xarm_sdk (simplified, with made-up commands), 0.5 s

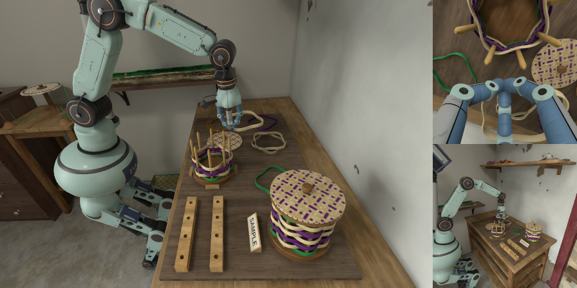R 506 -66 202, 4 1 -100, 1 100 1, 0, tips 0 -8 145, 6 2 145, -9 5 146. Base. Camera 509 -745 591, -8 82 -56, 100 3 -9
arm.set_servo_cartesian([505.7, -65.6, 201.9, 179.6, 2.5, 179.4])
arm.set_gripper_position(2)
arm.move_thumb(0.0, -8.0, 145.3)
arm.move_index(6.1, 2.2, 145.1)
arm.move_middle(-8.8, 4.9, 145.7)
base.move(0.0, 0.0, 0.0)

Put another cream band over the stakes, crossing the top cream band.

arm.set_servo_cartesian([401.3, -114.9, 216.2, 178.6, 2.8, 163.3])
arm.set_gripper_position(0)
arm.move_thumb(0.0, 1.1, 140.6)
arm.move_index(-6.3, -3.2, 137.6)
arm.move_middle(5.4, -3.4, 136.7)
